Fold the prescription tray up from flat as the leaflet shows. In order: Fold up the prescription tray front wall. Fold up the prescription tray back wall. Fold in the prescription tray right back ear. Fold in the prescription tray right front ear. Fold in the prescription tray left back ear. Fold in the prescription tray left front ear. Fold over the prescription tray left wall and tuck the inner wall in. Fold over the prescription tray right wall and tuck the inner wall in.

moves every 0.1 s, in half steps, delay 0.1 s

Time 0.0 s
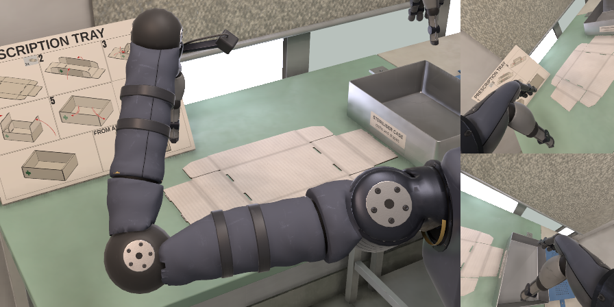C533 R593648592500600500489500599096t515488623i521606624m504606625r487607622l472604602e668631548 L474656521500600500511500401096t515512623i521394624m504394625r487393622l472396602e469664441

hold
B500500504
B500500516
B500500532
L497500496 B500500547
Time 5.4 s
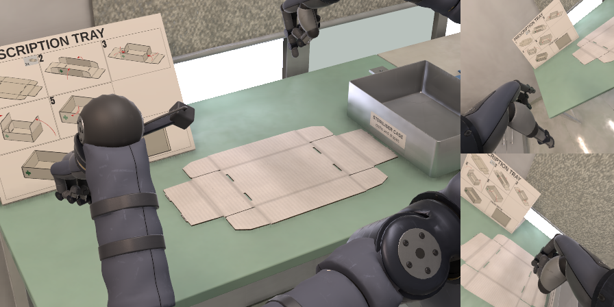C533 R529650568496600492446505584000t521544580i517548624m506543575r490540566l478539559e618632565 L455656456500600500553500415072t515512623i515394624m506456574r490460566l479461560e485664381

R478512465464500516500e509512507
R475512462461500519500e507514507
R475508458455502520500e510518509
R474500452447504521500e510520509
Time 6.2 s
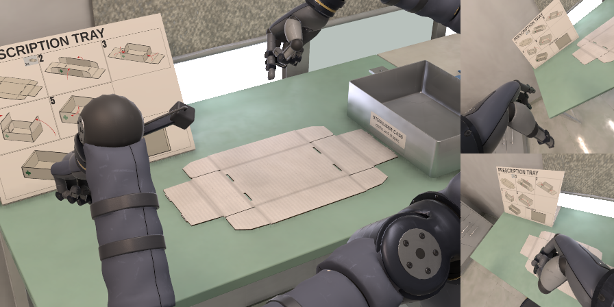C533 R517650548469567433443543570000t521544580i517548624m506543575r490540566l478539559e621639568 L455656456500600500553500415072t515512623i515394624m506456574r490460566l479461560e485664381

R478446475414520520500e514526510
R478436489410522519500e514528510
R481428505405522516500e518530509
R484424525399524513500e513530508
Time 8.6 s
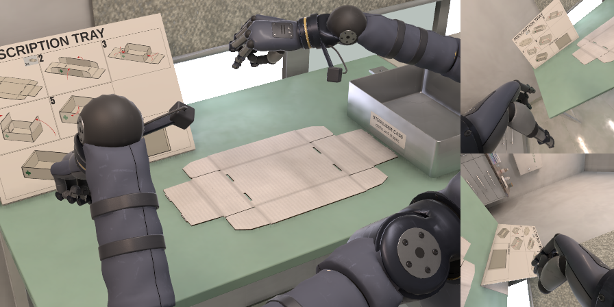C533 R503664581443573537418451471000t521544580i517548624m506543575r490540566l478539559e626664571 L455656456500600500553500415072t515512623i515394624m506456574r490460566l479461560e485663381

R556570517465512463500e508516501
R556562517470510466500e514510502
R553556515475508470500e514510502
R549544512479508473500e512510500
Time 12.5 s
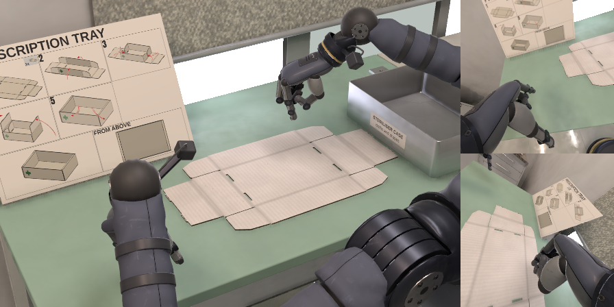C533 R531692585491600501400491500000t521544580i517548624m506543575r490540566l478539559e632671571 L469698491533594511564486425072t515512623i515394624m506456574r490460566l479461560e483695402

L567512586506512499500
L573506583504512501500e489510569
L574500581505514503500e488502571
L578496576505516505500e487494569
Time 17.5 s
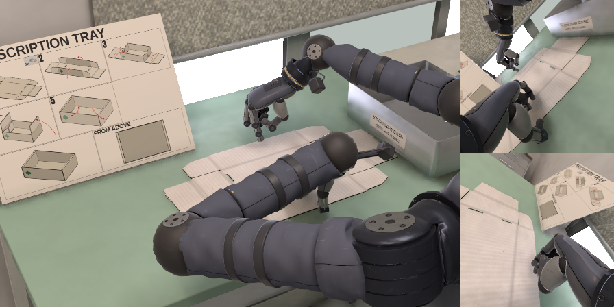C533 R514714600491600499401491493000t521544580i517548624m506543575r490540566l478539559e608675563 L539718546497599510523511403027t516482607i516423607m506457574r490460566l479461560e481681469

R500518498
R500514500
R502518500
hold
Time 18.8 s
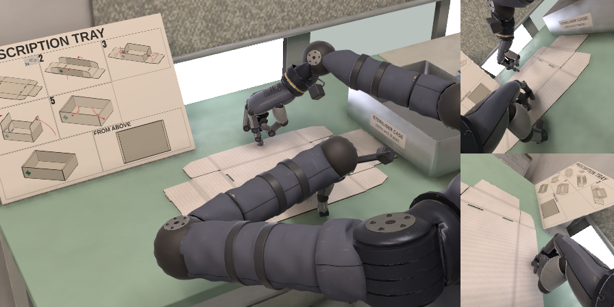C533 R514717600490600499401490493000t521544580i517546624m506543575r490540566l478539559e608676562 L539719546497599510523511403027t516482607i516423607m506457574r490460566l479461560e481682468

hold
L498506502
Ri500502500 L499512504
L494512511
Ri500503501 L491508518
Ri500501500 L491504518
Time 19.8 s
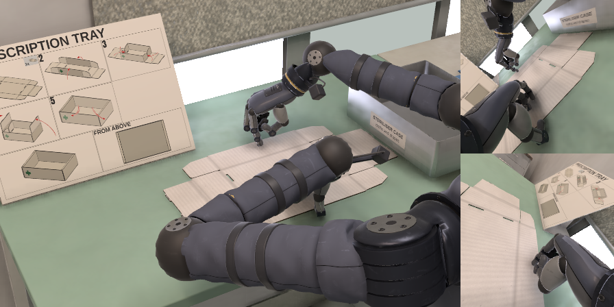C533 R514717600490600499401490493000t521544580i517549624m506543575r490540566l478539559e608676562 L537721549497599510522510403030t517485607i516423607m506457574r490460566l479461560e482683469

Ri501495498 L495498509t499497498
Ri500497499 L495494509t498496498
Ri500497499 L495488509
Ri500497499 L497482507
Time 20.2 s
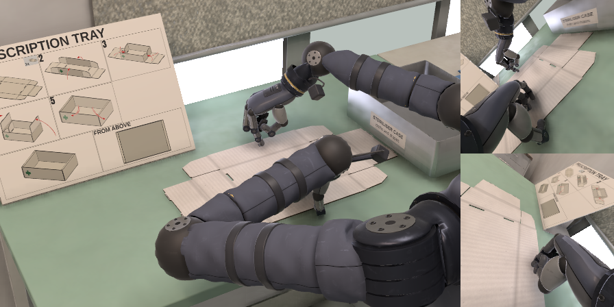C533 R514717600490600499401490493000t521544580i518544623m506543575r490540566l478539559e608676562 L537720549497599510523510403029t517484607i516423607m506457574r490460566l479461560e482683469

Ri501495498 L495476509t498496498
L494470511t498496498
Ri501495497 L492464513
L492460513t498497498e495470509
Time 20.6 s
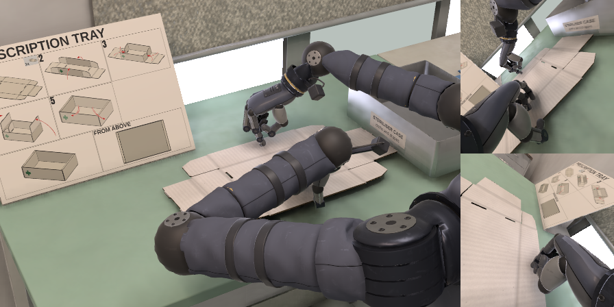C533 R514717600491600499401491493000t521544580i518541622m506543575r490540566l478539559e608676562 L537716550497599510523511403028t517483607i516423607m506457574r490460566l479461560e481681470

L491454518
L489448520
L488446522t498498498
Ri500499500 L486446527
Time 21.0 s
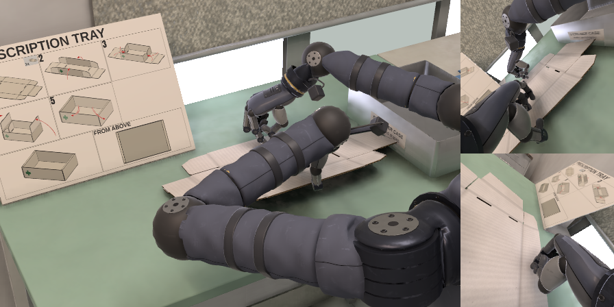C533 R514717600491600499401491493000t521544580i519538620m506543575r490540566l478539559e608677562 L536706552497599510523510403027t516482607i516423607m506457574r490460566l479461560e481675472

L487448529
L487452529t500500499
L486454527t501502501
L485454529t502503501
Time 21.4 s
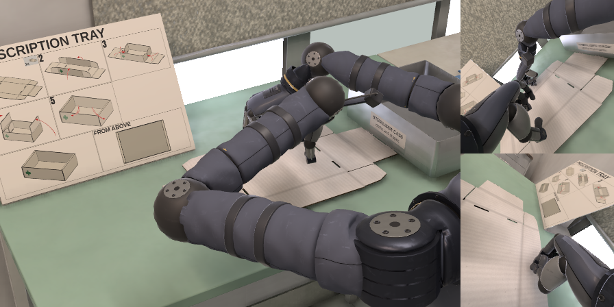C533 R514718599491600499401491493000t521544580i520536619m506543575r490540566l478539559e608677562 L533695558497599510523510403025t514480605i516423607m506457574r490460566l479461560e482669475

Ri499502501 L485458529
Ri499503502 L491476520
L497498505
Ri499504502 L509530480e494510489
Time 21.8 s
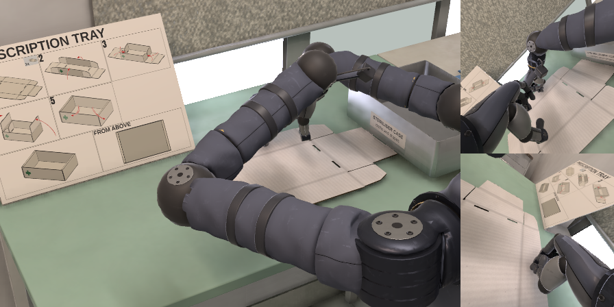C533 R514718599491600499401491493000t521544580i519536619m506543575r490540566l478539559e608677562 L530687563497599510523511403027t516482606i516423607m506457574r490460566l479461560e483665478

Ri499503501 L520558462e486526476
Ri499503502 L523570456
Ri499505503 L523572454502500498500
L517566455509496494500
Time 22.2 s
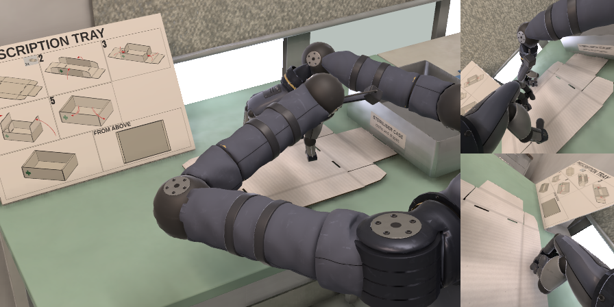C533 R514718599491600499401491493000t521544580i519536619m506543575r490540566l478539559e608677562 L533695557497599511522511403027t516482606i516423607m506457574r490460566l479461560e481669474

Ri499503501 L511558456519492491500
Ri499504502 L502552463524488488500
Ri499505502 L496550474526486488500
Ri499507503 L491548485526486488500e495548444
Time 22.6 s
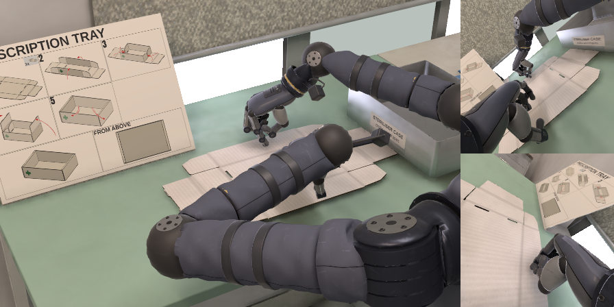C533 R514718599491600499401491493000t521544580i519536619m506543575r490540566l478539559e608677562 L536710547502597523529521407027t516482606i516423607m506457574r490460566l479461560e479681464

L488544492525488490500
Ri498509504 L491526495515492493500
L496510499
L498502502
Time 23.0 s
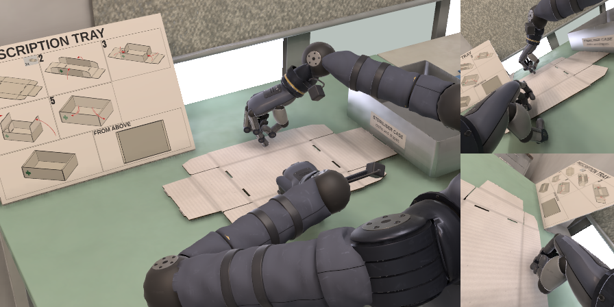C533 R514718599491600499401491493000t521544580i519537619m506543575r490540566l478539559e608677562 L535718545506592539538534414027t516482606i516423607m506457574r490460566l479461560e478690454

hold
hold
hold
R500510512 L503504508489506506500
R499510520500502500500 L508506513477512510500
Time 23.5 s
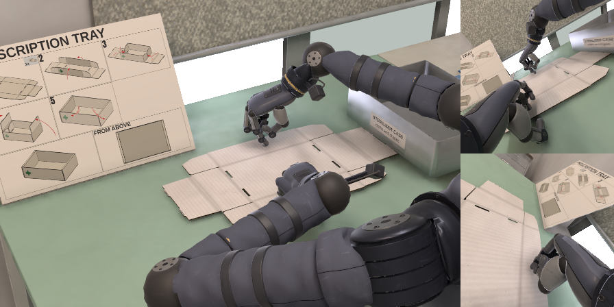C533 R514717599491600499401491493000t521544580i519538619m506543575r490540566l478539559e608677562 L535718545506592539539534414027t516482606i516423607m506457574r490460566l479461560e478690454

R501512516 L509508517474514512500
L511508516474516512500
R503512506 L511508516474514512500
Ri499506503 L507508517475512510500
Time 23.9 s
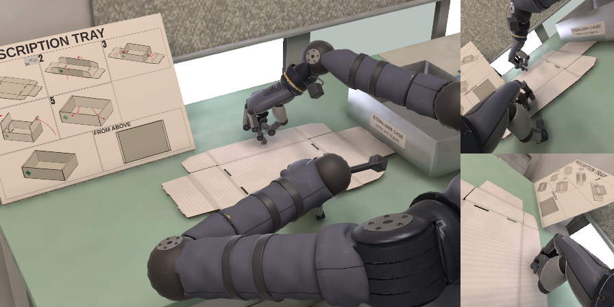C533 R514717601491600499401491494000t521544580i519539620m506543575r490540566l478539559e606675562 L537719547501598522527521406027t516482606i516423607m506457574r490460566l479461560e479685462

L499508520485508507500
L491506522
Ri499505502 L489504520
L491502518
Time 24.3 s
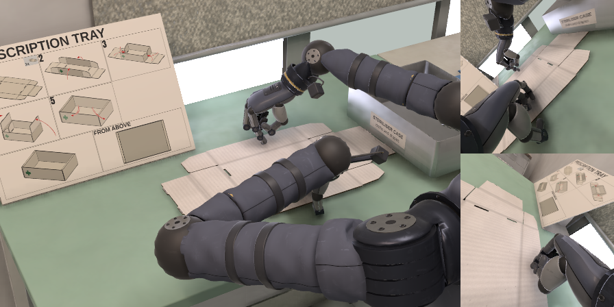C533 R514717602491600499401491494000t521544580i519539620m506543575r490540566l478539559e606675561 L537721550497599510521511403027t516482606i516423607m506457574r490460566l479461560e481682469

L496502511e499490504
Le498492502
Ri499504502 L499500504
Ri499503502 L499496504
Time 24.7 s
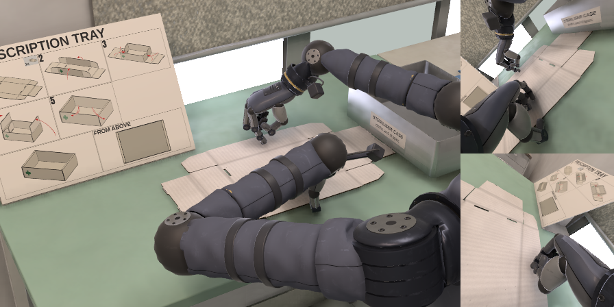C533 R514717602491600499401491494000t521544580i519540620m506543575r490540566l478539559e606675562 L536721552497599511521511403028t516483606i516423607m506457574r490460566l479461560e481681469

L498492502
Ri499502502 L498488502t499500500
L499484504
L499480506
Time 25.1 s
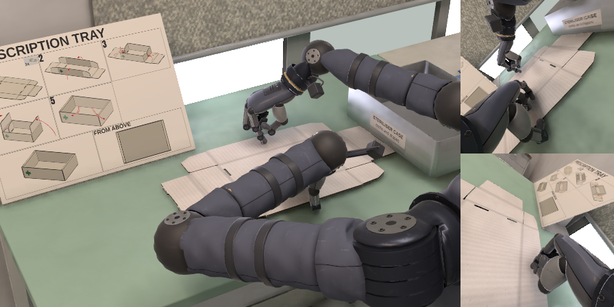C533 R514717602491600499401491494000t521544580i519539621m506543575r490540566l478539559e606675562 L536719552497599511521511403028t516483607i516423607m506457574r490460566l479461560e481681470

Ri500501500 L497474507
L495468509
Ri500501500 L494462511
Ri499504502 L492458513
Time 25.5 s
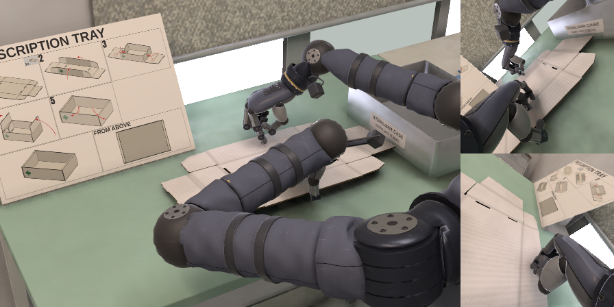C533 R514717602491600499401491494000t521544580i519539621m506543575r490540566l478539559e606675562 L535713553497599511521511403029t516484607i516423607m506457574r490460566l479461560e481678471

Ri499505502 L491452518t500498499
L489448522
Ri499505502 L488450524e500466512
L486450527t499497499
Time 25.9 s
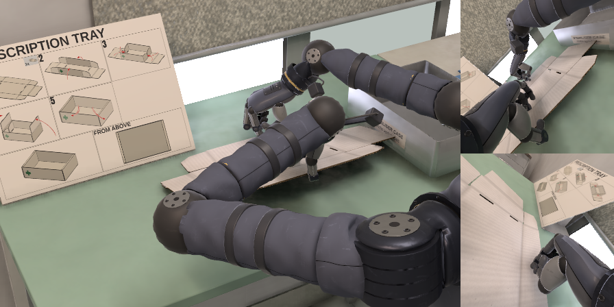C533 R514717602491600499401491494000t521544580i519540621m506543575r490540566l478539559e606675562 L534703556497599511521511403029t516484607i516423607m506457574r490460566l479461560e481673473

L487452529
L485456531
L482458536
L482464536
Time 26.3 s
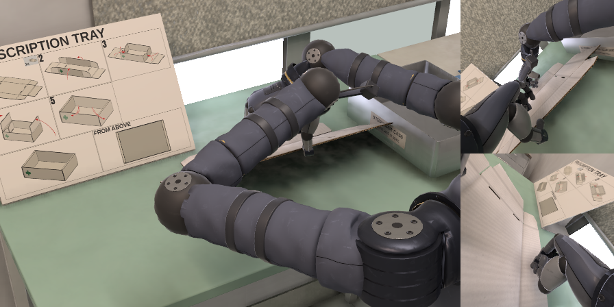C533 R514717602491600499401491494000t521544580i519540621m506543575r490540566l478539559e606675562 L532693561497599511521511403028t516483607i516423607m506457574r490460566l479461560e482666476

L488478524t499497498
Ri499503502 L495502509
L508532485t499498499
L516560465
